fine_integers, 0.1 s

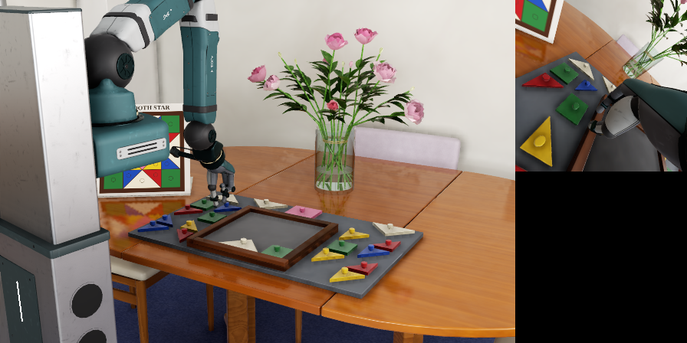R 473 124 781, -2 6 -100, 99 17 -1, 10, tips 15 29 124, 16 65 125, 7 43 74. Base. Camera -628 -1034 1338, 70 65 -29, 68 -73 -1
47290,12381,78123,-19920,-23646,-478,1010,1531,2880,12407,1564,6466,12512,667,4313,7395,0,0,0

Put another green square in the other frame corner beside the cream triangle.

48094,16268,77020,-18956,-24401,-444,1039,1545,2905,12413,1529,6395,12513,664,4332,7433,27,0,5
